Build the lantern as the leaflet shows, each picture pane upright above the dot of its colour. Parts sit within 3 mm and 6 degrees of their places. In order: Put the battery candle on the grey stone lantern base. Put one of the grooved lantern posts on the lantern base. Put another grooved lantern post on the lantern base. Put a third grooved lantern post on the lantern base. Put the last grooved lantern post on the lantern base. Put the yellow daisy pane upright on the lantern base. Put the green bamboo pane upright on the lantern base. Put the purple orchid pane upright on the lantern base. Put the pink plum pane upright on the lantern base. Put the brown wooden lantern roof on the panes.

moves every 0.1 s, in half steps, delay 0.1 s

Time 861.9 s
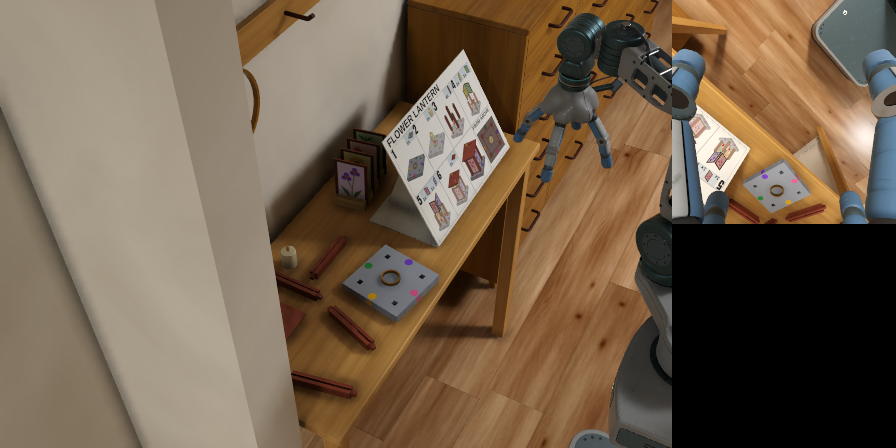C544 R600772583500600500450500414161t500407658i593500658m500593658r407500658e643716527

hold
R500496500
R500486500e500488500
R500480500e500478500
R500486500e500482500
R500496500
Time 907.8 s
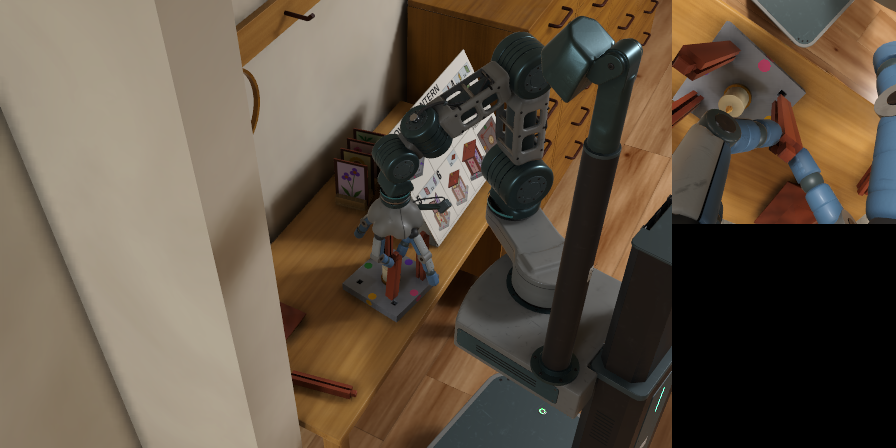C544 R513809547500600500430500428015t500484657i600500655m500518656r400500655e573713571

hold
hold
hold
R503504500
R504508499
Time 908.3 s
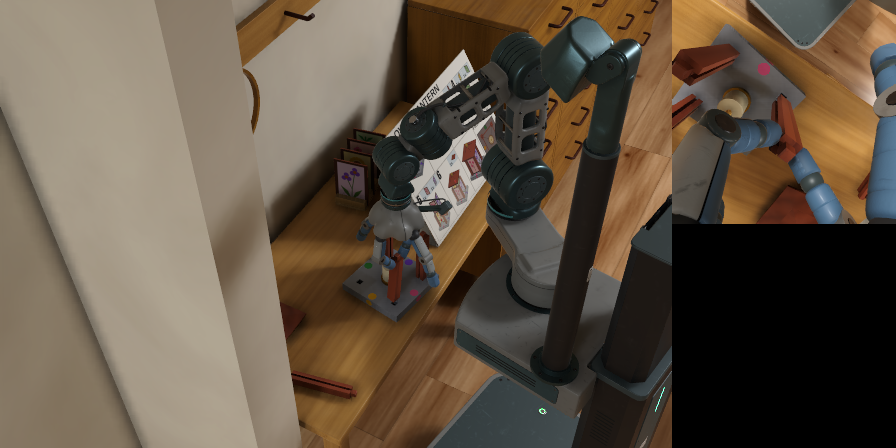C544 R513810547500600500430500428015t500484657i599500655m500518656r401500655e573713571

R504508499
R503508500
R500508500
R500508500
R499504501
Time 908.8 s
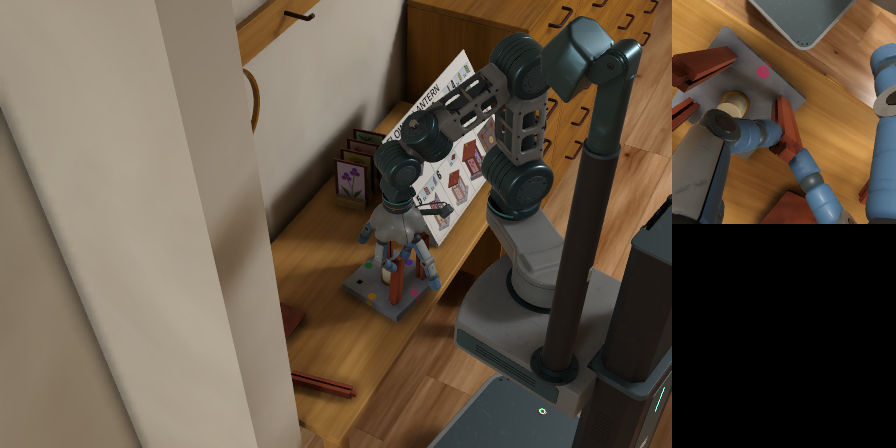C544 R514813547500600500430500428015t500484657i599500655m500518656r401500655e572713571

R496502504
R493502504
R493502504
R494502506
R494502506
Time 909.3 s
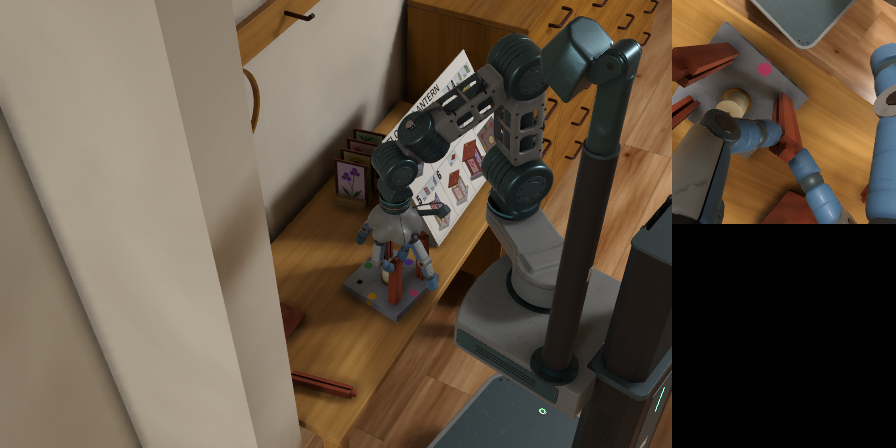C544 R512814547500600500430500428015t500484657i599500655m500518656r401500655e571713570

R497504503
R497506500
R500506500
R500506500
R500504500
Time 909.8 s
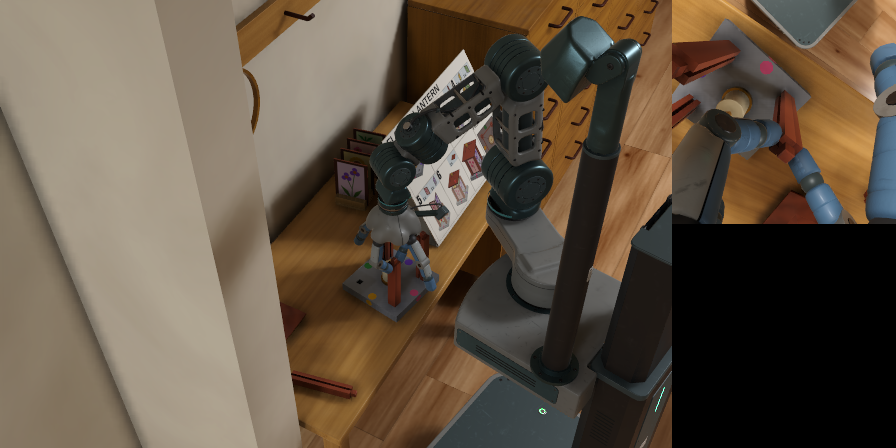C544 R512815548500600500430500428015t500484657i599500655m500518656r401500655e570713570

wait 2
Rt500504498i499500500m500493497r501500500
Rt500501500i499500500m500499500r501500500
Rt500498500i501500500m500502500r499500500
Rt500496500i501500500m500504500r499500500
Rt500495500m500504500
Rm500503500
Rt500496500i512500493r488500493
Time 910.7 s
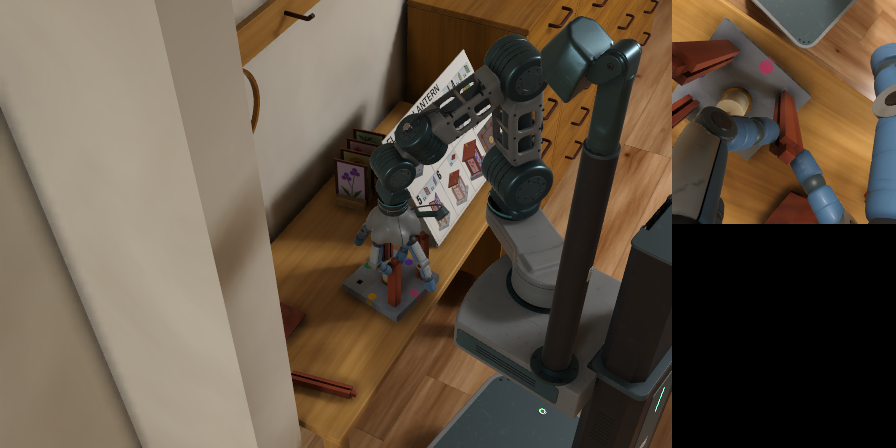C544 R512815548500600500430500428024t500479657i599500655m500522657r401500655e570713570

Rt500497500i515500491m500501500r485500491
R500494500i515500491m500501500r485500491
R499482499i513500490r487500490
R493466493i510500492r490500492
R482448481500498500500i507500494r493500494
